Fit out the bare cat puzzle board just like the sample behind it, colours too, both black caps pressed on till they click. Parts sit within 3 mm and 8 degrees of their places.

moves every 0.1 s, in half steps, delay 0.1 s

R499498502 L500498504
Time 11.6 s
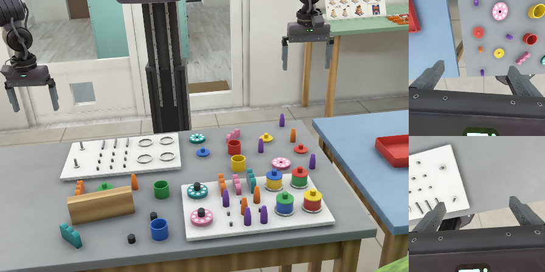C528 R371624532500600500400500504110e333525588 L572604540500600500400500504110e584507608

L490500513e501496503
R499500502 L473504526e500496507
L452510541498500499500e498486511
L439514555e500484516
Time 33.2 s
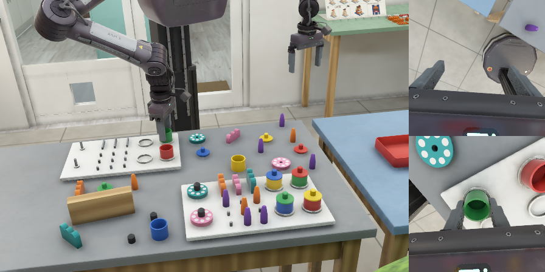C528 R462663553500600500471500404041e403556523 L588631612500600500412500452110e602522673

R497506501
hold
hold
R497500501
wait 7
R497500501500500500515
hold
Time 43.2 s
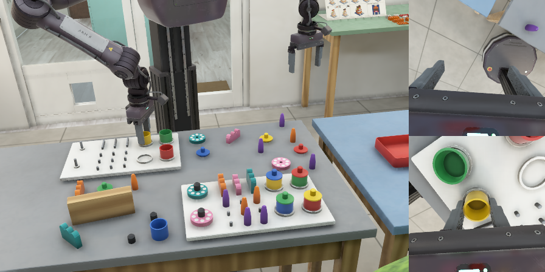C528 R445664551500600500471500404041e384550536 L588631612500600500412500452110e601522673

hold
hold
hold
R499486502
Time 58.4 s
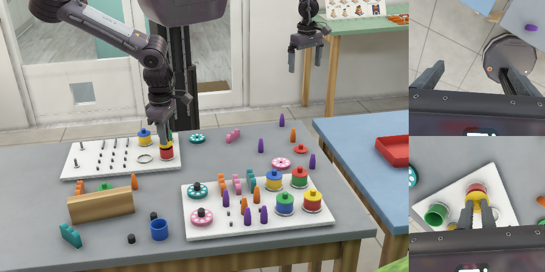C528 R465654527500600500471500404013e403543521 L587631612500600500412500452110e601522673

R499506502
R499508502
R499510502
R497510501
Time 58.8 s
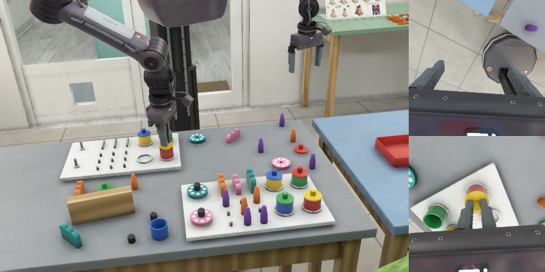C528 R465655527500600500471500404013e404544521 L588631612500600500412500452110e601522673

R497508501
hold
hold
R499500502
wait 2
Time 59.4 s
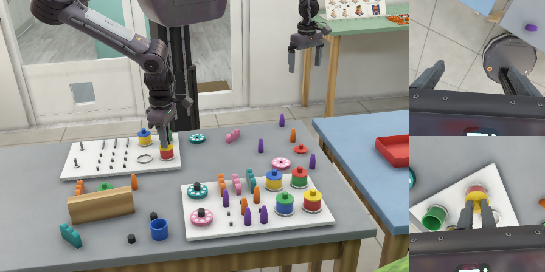C528 R465656527500600500471500404013e404544521 L588631612500600500412500452110e601522673

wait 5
R499500502500500500515
hold
hold
hold
R497498501
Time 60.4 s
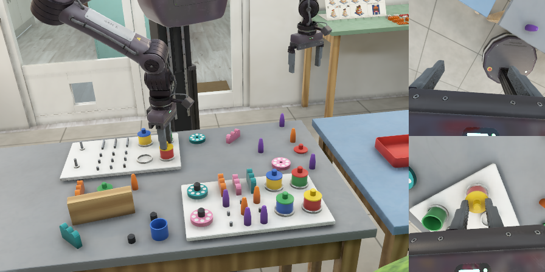C528 R465657527500600500471500404028e405545521 L588631612500600500412500452110e601522673

hold
R497494501
R497476501
R494460494498500499506
R481458470
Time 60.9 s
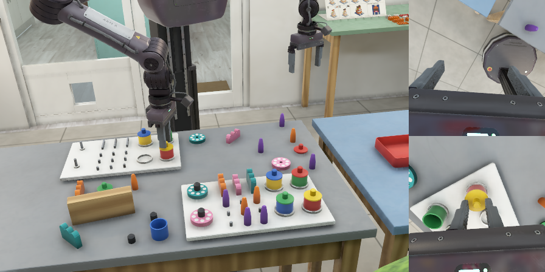C528 R465654527500600500471500404028e403544521 L588631612500600500412500452110e601522673

R466464444501500498510
R454478428
R450492421
R451500419e485490510
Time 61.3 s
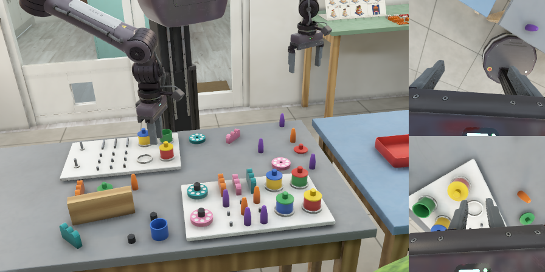C528 R459647517501600500471500404037e395540526 L588631612500600500412500452110e601522673

R452506420
R456520425
R461532437499500502500
R473538460
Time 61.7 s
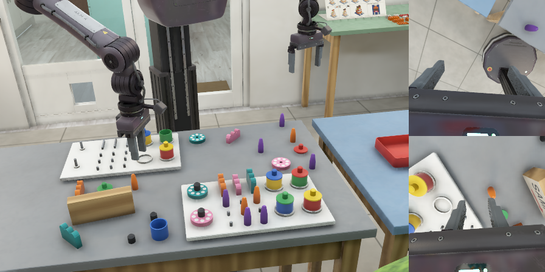C528 R448649499501600500471501404038e392539527 L587631611500600500412500452110e601522673

R485536482
R496520495
hold
hold
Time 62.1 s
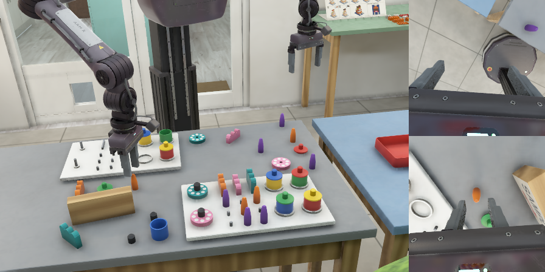C528 R444656493500600500471500404038e395541526 L587631611500600500412500452110e601522673

hold
R499526502
R499554502
R500560504
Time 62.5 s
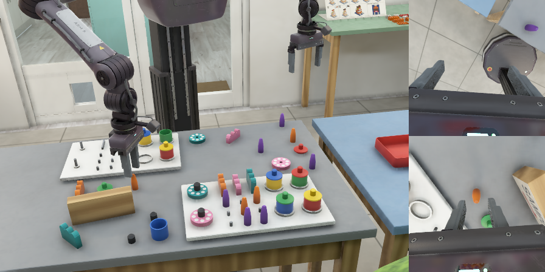C528 R445658493500600500471500404038e396542525 L587631612500600500412500452110e601522673

R501550503
R499528502
R499508502
hold
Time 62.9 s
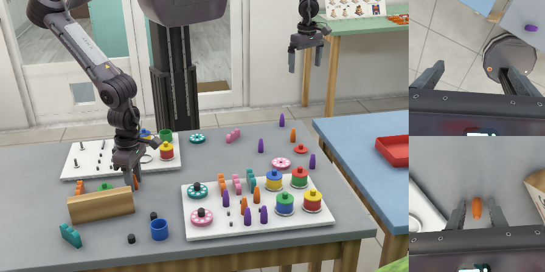C528 R445669493500600500471500404038e400547523 L587631611500600500412500452110e601522673

R498498503500500500462
hold
hold
hold
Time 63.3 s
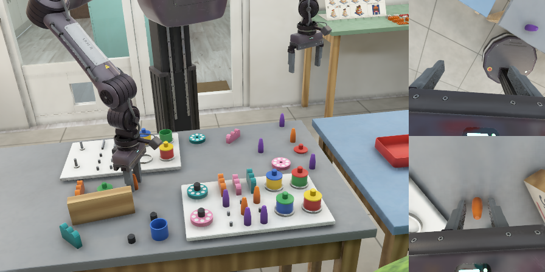C528 R445669493500600500471500404034e400547523 L587631612500600500412500452110e601522673

hold
hold
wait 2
R499472502
R495444504
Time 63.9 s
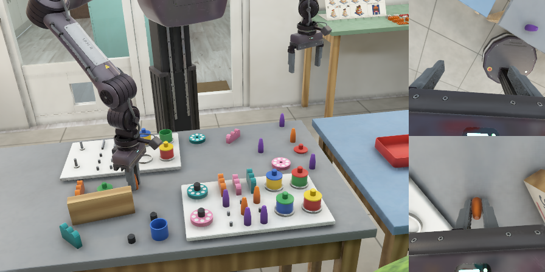C528 R445669493500600500471500404017e400547523 L587631612500600500412500452110e601522673

R487422518
R475416538
R459432561
R447458578
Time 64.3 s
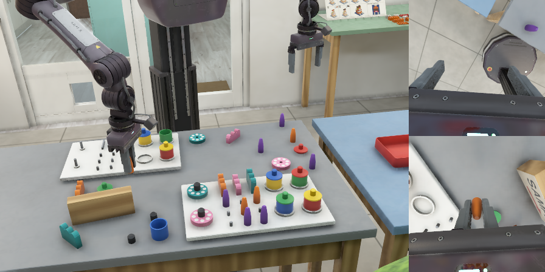C528 R442654497500600500471500404017e390541529 L587631611500600500412500452110e601522673

R439482587
R438502589
R443526583
R451546571
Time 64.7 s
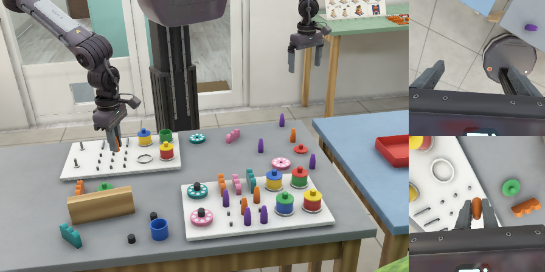C528 R429649515500600500471500404017e374540546 L587631612500600500412500452110e601522673

R469554544
R488550516
R498530503
hold
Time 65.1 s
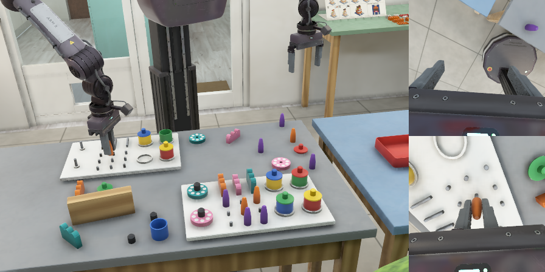C528 R422660525500600500471500404017e372541549 L587631612500600500412500452110e602522673

hold
hold
hold
hold
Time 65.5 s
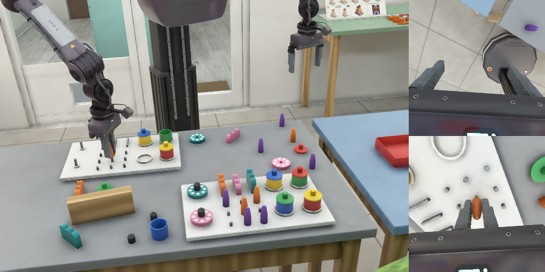C528 R422661525500600500471500404017e372541549 L587631612500600500412500452110e602522673

R503502499
R503504499
R501506503
R501508503
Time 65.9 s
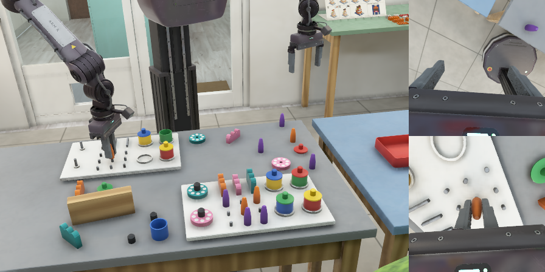C528 R423661525500600500471500404017e373541548 L587631611500600500412500452110e602522673

R499508502
R499508502
R499508502
R500506500
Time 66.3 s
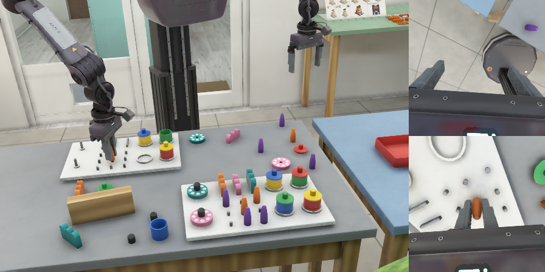C528 R423664525500600500471500404017e374541547 L587631612500600500412500452110e602522673

R500506500
R499506502
R499504502
hold
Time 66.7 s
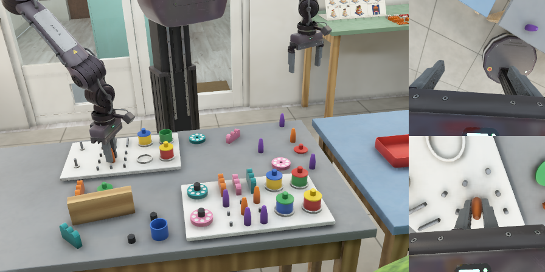C528 R423665525500600500471500404017e374542546 L587631612500600500412500452110e602522673

hold
R499500502
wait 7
R499500502500500500513
hold
hold
hold
hold
hold
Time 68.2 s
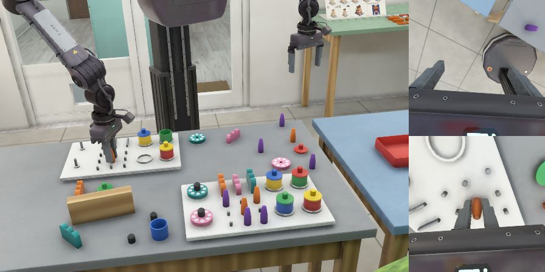C528 R423665525500600500471500404025e374542546 L587631612500600500412500452110e602522673

R499492502
R501470503
R506446501
R521432503
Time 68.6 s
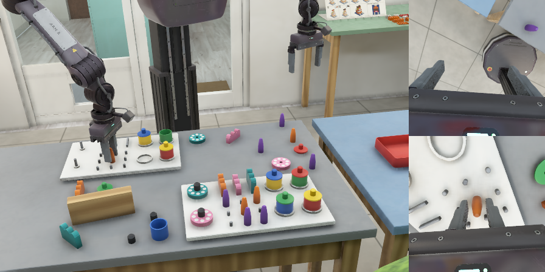C528 R423663525500600500471500404030e373541547 L587631611500600500412500452110e602522673

R544432505500500500503
R575454508
R601478511500500500505
R609490512
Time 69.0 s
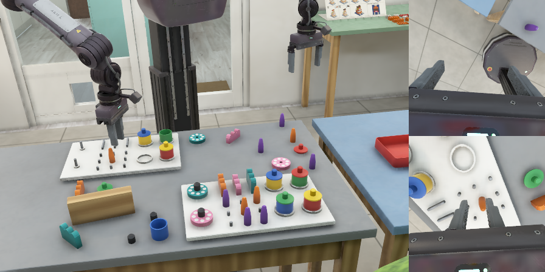C528 R432650526500600500471500404030e373540547 L587630612500600500412500452110e602522673

R609496512
R608498514
R606498514500500500503
R606498514
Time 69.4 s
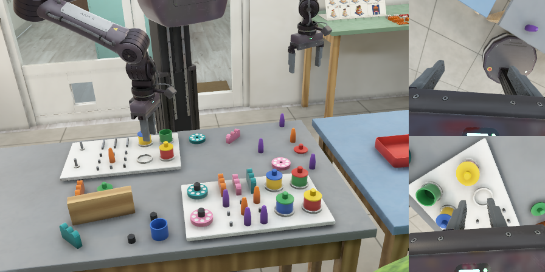C528 R457648528500600500471500404035e391544529 L588631611500600500412500452110e602522673

R608498511
R608500511
R607500513e614514470
R607498513e615510480
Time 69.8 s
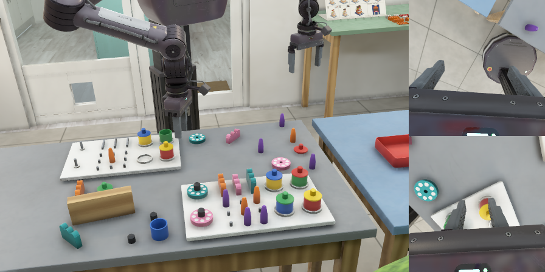C528 R481648530500600500471500404038e415549517 L588631612500600500412500452110e601522673

R606498510e608512490
R605498512e605514500
R605500512e607512508
R607502513e605510516
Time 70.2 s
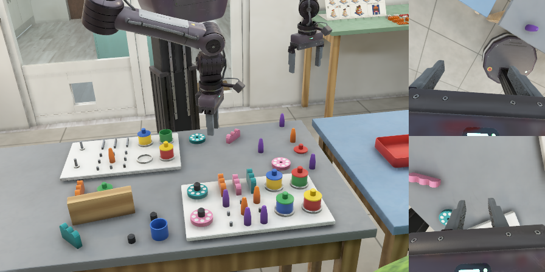C528 R505649533499600500471500404038e439552515 L588631612500600500412500452110e601522673

R605504512e604510525
R601512511e597512533
R594520510e589516539
R568530508e569518537
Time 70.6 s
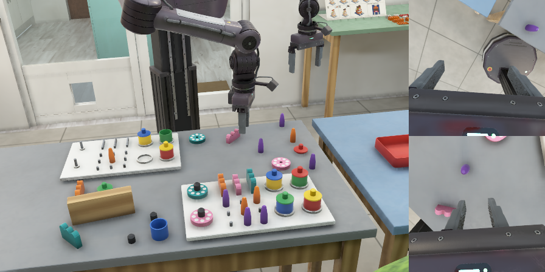C528 R528650535499600500471500404038e462554520 L588631612500600500412500452110e601522673

R539532505
R513518501
R500504500
hold
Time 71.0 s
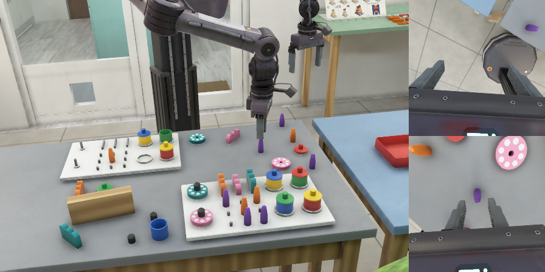C528 R539656536499600500471500404038e472557526 L588631612500600500412500452110e601522673

hold
R497526501
R497554501
R495560501
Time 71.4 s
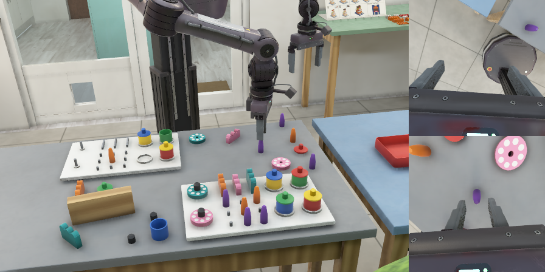C528 R539658536500600500471500404038e473559526 L588631612500600500412500452110e601522673

R496550502
R497528501
hold
R497498501
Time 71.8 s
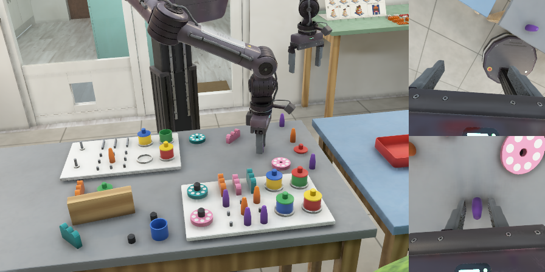C528 R539669536500600500471500404038e474564530 L588631612500600500412500452110e601522673

R497498501500500500462
hold
hold
hold
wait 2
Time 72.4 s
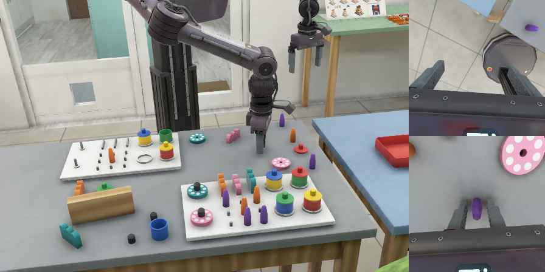C528 R539669536500600500471500404025e474564530 L588631612500600500412500452110e601522673

hold
hold
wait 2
R496474500
R491448499
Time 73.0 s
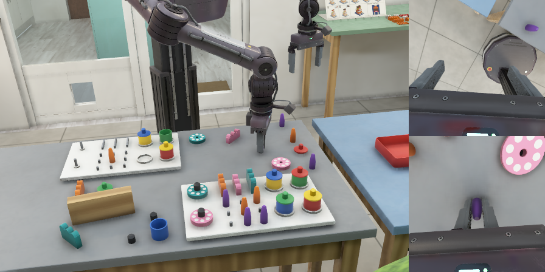C528 R539669536499600500471500404017e474564530 L588631612500600500412500452110e601522673

R472430497500504500500e470462468
R450426493e449458460
R428438487500504500500e431466459
R412454484500506500500e418476462
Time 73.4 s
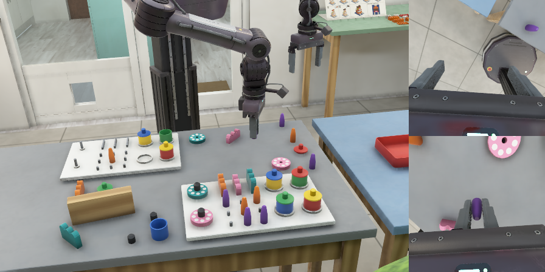C528 R532654535500600499469500405017e467557523 L588631612500600500412500452110e601522673

R401472483502506501500e409484469
R398484483502506501500e407486477
R396492482500506500500
R398496483500506500500
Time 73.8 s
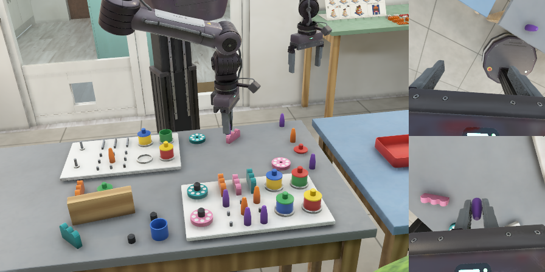C528 R510648531500600500465500406017e446553516 L588631612500600500412500452110e601522673

R398500483500508500500
R396500482500508500500
R396500482500506500500e403482514
R396500482502506501500
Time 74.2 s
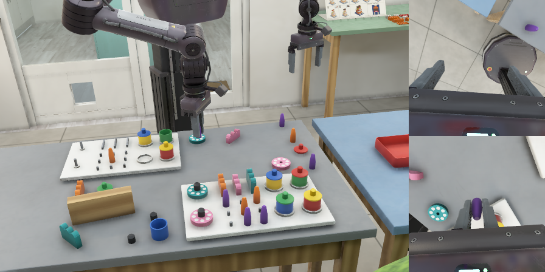C528 R488648527501600500460500408017e423551516 L588631612500600500412500452110e601521673

R397500480502506501500
R398500483500508500500
R398500483499508502500
R398500483499506502500
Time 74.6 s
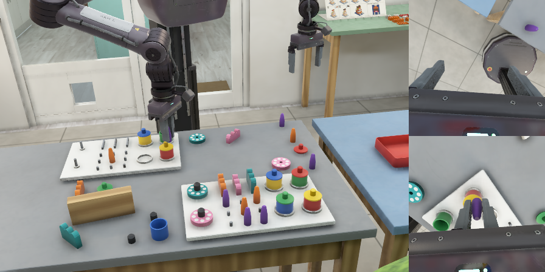C528 R466648523500600500455500411017e401547522 L588631612500600500412500452110e601522673

R398500483500506500500
R396502482500506500500
R399508481500506500500
R401514483500506500500
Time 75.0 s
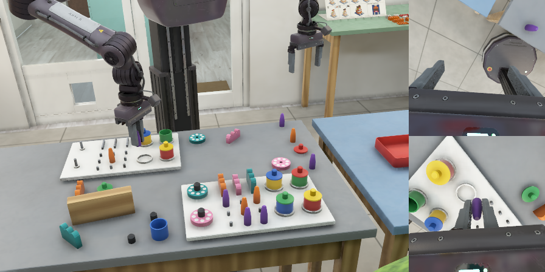C528 R443649518500600500451500413017e383543535 L587631612500600500412500452110e602522673

R407528484500506500500
R419540487
R451546492
R482544499499502502500
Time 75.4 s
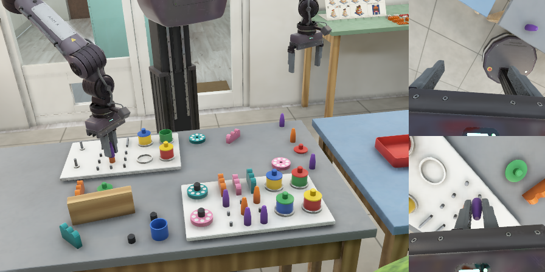C528 R424656515500600500448500414017e374541546 L587631612500600500412500452110e602522673

R497528501
hold
hold
hold
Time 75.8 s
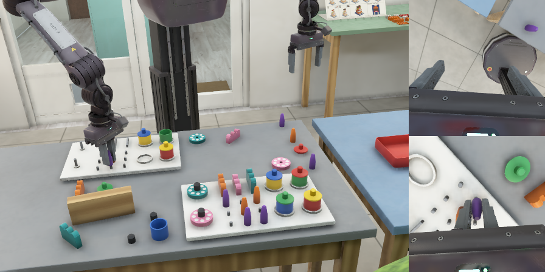C528 R424661515499600500448500415017e376543544 L588631611500600500412500452110e602522673

hold
hold
hold
R502502501
R501506503
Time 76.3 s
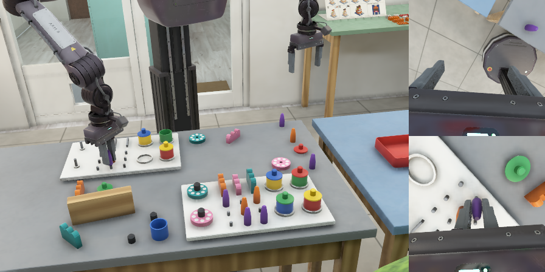C528 R424661515500600500448500415017e376543544 L587631611500600500412500452110e602522673

R499508502
R499506502499500497500
R501506503
R499508502
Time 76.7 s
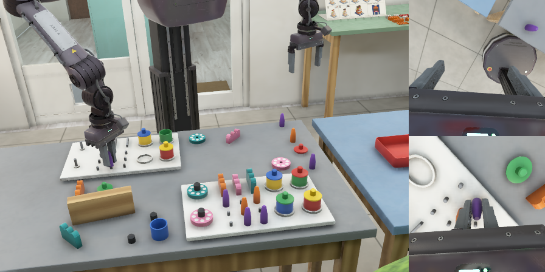C528 R424663515500600500447500415017e376543544 L587631612500600500412500452110e602522673

R500508500
R499508502
R499508502
R499506502
